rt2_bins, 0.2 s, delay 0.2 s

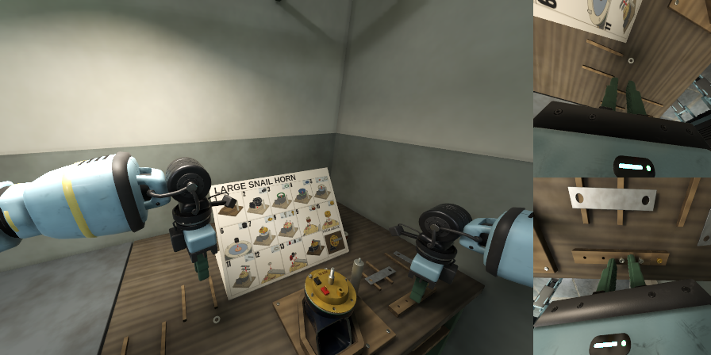R 569 -382 29, 0 0 -100, 64 -77 0, 21. L 535 141 140, 0 0 -100, -83 -56 0, 16. Base. Camera 219 0 467, 94 0 -34, 0 -100 0

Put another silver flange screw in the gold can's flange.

0 128 128 128 128 128 128 243 128 128 128 128 128 128 217 128 128 128
